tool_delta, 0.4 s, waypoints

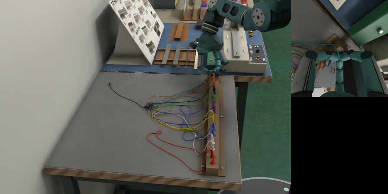R 229 647 1140, 25 91 -32, 96 -20 17, 1, tips 0 -10 134, 8 5 135, -6 3 135. Base. Camera 677, -3 54 84, 100 6 0

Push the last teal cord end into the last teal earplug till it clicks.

R507495497500500500499t500505498i492499496m504497496 B501500500
